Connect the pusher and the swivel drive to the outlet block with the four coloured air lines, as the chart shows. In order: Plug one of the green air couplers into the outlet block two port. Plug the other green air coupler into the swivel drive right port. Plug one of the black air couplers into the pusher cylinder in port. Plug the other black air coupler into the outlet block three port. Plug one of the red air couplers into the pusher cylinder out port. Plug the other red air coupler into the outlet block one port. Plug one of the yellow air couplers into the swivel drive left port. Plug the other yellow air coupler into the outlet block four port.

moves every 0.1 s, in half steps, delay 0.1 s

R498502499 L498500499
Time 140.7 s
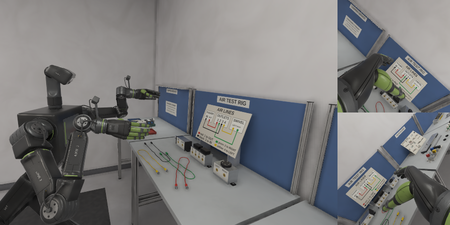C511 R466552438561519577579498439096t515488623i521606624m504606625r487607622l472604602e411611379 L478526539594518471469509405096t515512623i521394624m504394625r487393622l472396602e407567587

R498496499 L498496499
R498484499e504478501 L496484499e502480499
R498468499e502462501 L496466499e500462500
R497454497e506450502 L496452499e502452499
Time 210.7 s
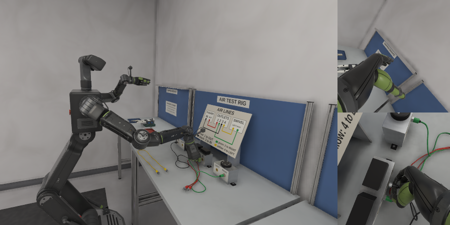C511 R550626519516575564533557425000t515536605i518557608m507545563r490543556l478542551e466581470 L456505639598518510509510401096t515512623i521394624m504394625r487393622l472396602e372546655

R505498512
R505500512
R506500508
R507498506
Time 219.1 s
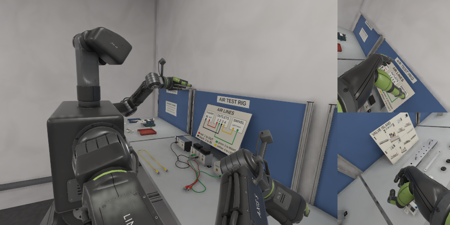C511 R575578353531565569580521444012t517528606i517566608m506544574r490540566l479539559e505552270 L526505495598518509508510401096t515512623i521394624m504394625r487393622l472396602e437547514

hold
hold
hold
hold
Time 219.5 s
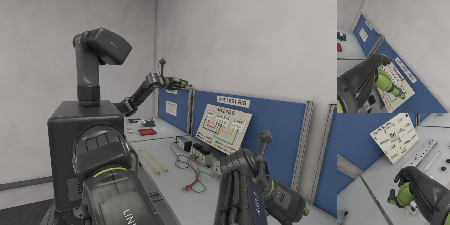C511 R576578353531565570580521444012t517528606i517566608m506544574r490540566l479539559e505551269 L527505495598518509508510401096t515512623i521394624m504394625r487393622l472396602e437547514

hold
R501500513 L493502504
Lm500503500
Li498500500m500520498r500513502l500503502
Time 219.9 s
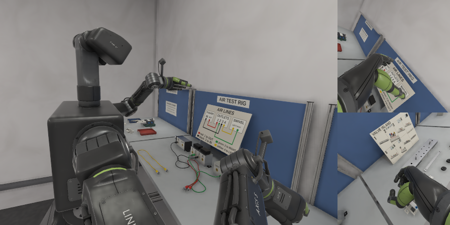C511 R575578353531565569580521444012t517528606i517566608m506544574r490540566l479539559e505551269 L526505495598518509508510401096t515512623i521394624m504394625r487393622l472396602e437547514

Li496500500m500547483r500540494l502524507
Li495500500m502556459r502562468l506556494
Lm502541454r503552450l507562465
Li498500500m502517466r502526453l505540454
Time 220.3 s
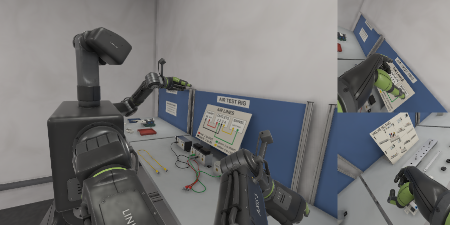C511 R576578353531565569580521444012t517528606i517566608m506544574r490540566l479539559e505550269 L526505495598518509508510401076t515512623i517395624m505448598r488447605l475437606e437547514

Lr501505473l502511463
Ll500500487
Lt500498501i499502501r500500496l500499494
L499510502502504501500t500488501i499511501
